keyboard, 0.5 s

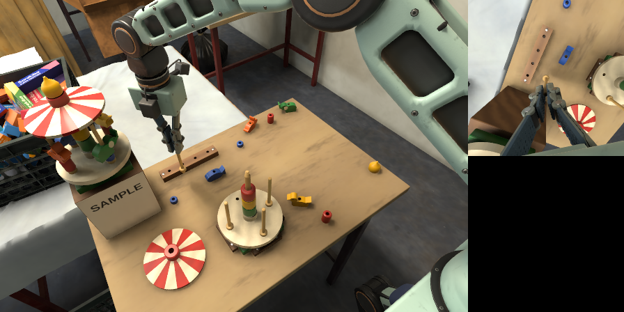R -180 498 489, -1 100 1, 95 1 -31, 6. Base. Camera 656, -5 75 66, 100 7 0

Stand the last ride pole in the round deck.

> d94 r7 s55 x6
